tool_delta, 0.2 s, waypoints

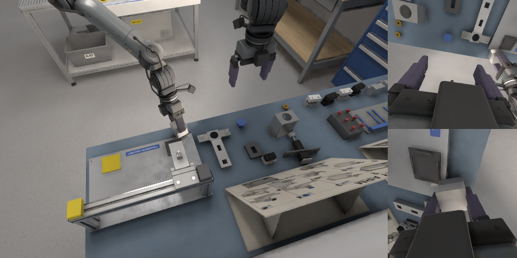R -74 655 479, 18 95 -24, -52 30 80, 49. L 160 434 495, 0 100 0, -96 0 -28, 94. Base. Camera 1500, -1 82 57, 100 2 0

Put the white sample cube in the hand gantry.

R501496488499499498490 B500500500
